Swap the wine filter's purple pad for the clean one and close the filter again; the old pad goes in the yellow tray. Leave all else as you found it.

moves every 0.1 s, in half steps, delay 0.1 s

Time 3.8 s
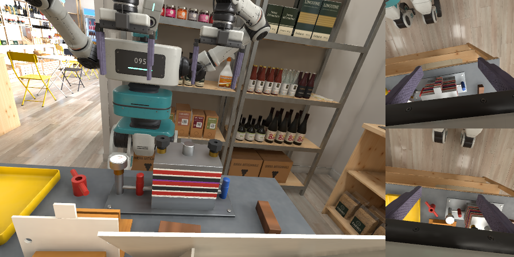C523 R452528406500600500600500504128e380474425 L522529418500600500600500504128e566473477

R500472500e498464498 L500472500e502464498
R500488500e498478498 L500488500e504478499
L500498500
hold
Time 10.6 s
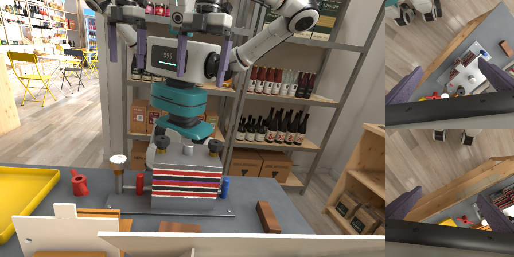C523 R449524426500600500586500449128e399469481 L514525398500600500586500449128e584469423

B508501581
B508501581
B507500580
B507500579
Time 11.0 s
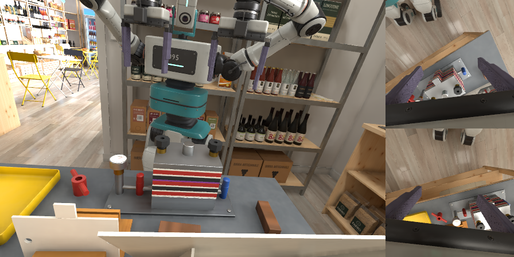C523 R469524413500600500596500472128e407469454 L539525402500600500596500472128e601469445

B507501577
B507501574
B507500570
B506500566
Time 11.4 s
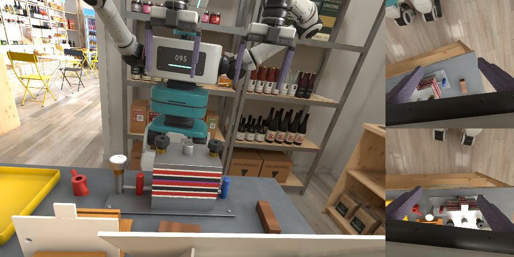C523 R488524407500600500600500492128e417469437 L559525411500600500600500492128e609469462

B506500562
B505500557
B505501552
L498500500 B504501546
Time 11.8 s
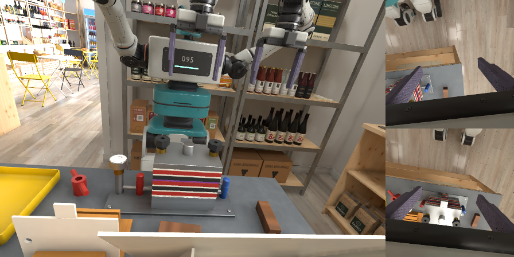C523 R505524405500600500599500511128e431469421 L574525422500600500599500511128e614469483

B504500540
B503500533
R498500500 B502500526
B502500518
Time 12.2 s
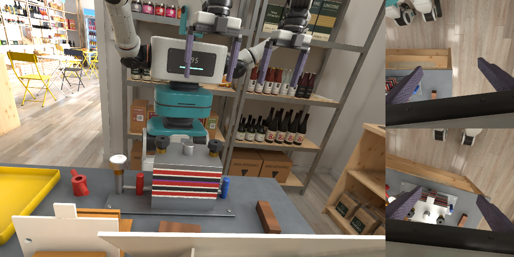C523 R516524406500600500597500523128e442469411 L583525431500600500597500523128e615469497

B501500511
R498500500 L498500498
R498500500
hold
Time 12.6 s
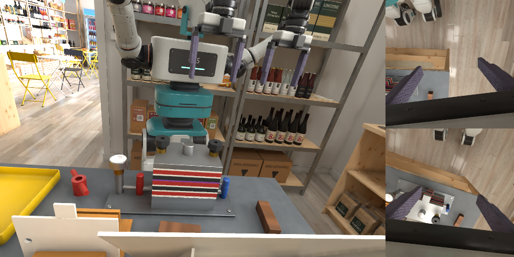C523 R519524406500600500597500525128e445469409 L585525433500600500597500526128e615469501

hold
hold
hold
R502500502502502498500
R507502506503504495500
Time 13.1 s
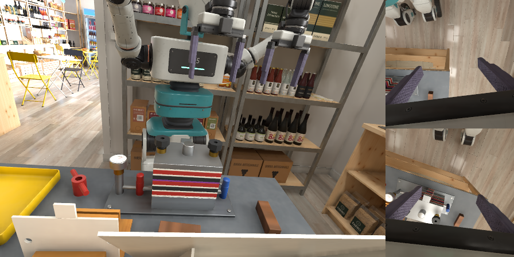C523 R519524406500600500597500525128e445469409 L584525433500600500597500526128e615469500

R512502509506508493500e494498501
R518502512510512490500e493496503
R523502515513514486500e490498500
R529502516516518483500e486500499
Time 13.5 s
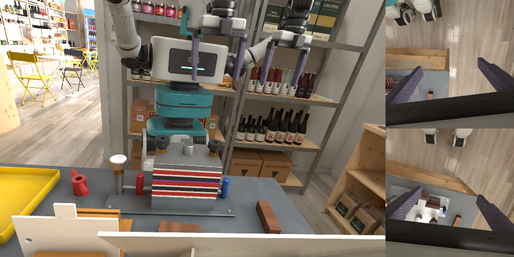C523 R522525409507600506598492518128e444469409 L585525433500600500597500526128e615469500

R535498520521522480500e486500499
R540494523523524478500e484500499
R548488526525524477500e482502498
R555482532528524473500e482504498
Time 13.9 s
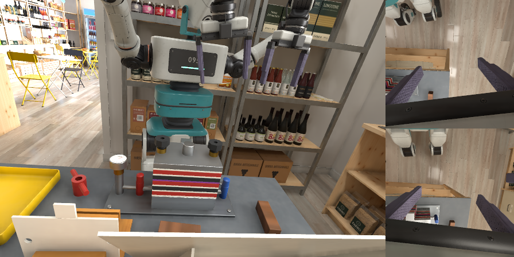C523 R532524414527594521596473495128e440469409 L584525433500600500597500526128e615469500

R560476535533526470500e480506496
R562466535535526469500e478506496
R564456534538528467500e479508494
R566446526542530466500e479510494
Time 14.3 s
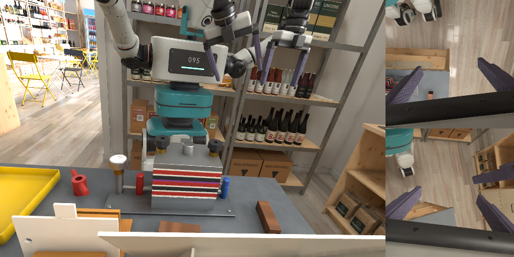C523 R546516422553577535584457467128e436470408 L584525433500600500597500525128e615469500

R565440513546534467500e479510494
R562434499550540467500e477510495
R555428479552544468500e475512495
R547428459553548470500e475514493
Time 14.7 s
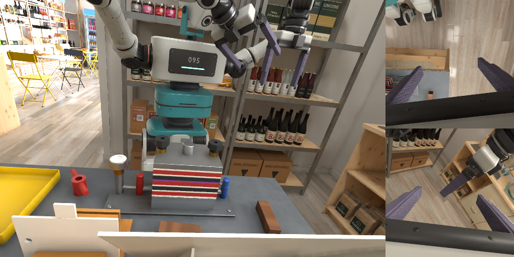C523 R560502421580546537557459429128e431472407 L585525433500600500597500526128e615469500

R540432437557552473500e475514493
R528442416559556473500e475514495
R513456397560558478500e474514497
R497474379561562480500e474514497
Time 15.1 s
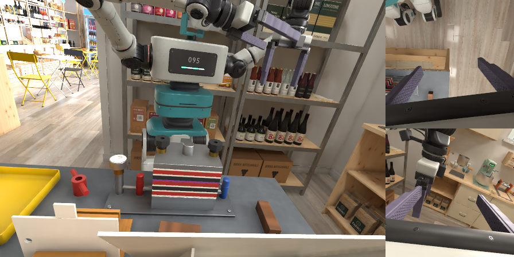C523 R566490407597520517520486403128e427474406 L585525433500600500597500526128e615469500

R481496367561564484500
R460524359560566488500
R439548361561570492500e474516497
R420572367562572497500
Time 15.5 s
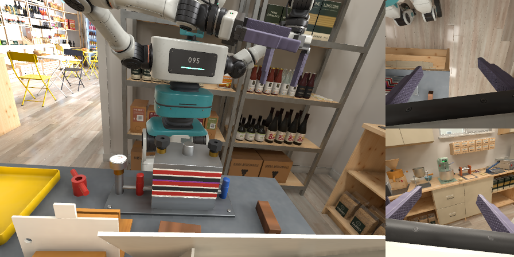C523 R559492377596511474472533410128e421477406 L585525433500600500597500526128e615469500

R401586379562572499500
R382590398566576495500
R366588419574582489500
R363570443578584477500e478490516
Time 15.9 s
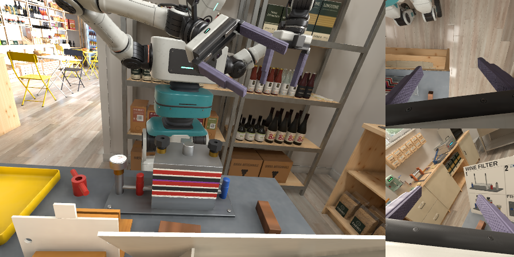C523 R535511352570532436436569465128e416479407 L585525433500600500597500526128e615469500

R378538466572580466500e483478523
R399512483562576460500e486472526
R413502494554572458500e491472525
R418500503549572459500e489476524
